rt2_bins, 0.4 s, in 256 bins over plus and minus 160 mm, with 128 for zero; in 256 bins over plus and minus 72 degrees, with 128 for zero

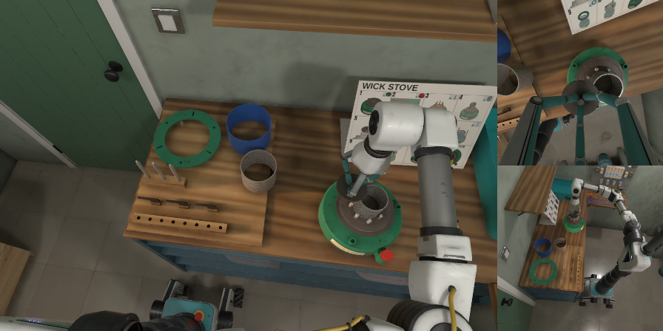R 471 -530 1104, 0 1 -100, -73 -68 0, 11, tips 0 -10 199, 11 6 199, -11 6 199. Base. Camera 109 -331 1893, 44 10 -89, 14 -99 -4

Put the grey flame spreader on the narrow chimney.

0 125 94 121 128 128 128 255 128 128 128 128 128 128 128 128 128 128 128 128
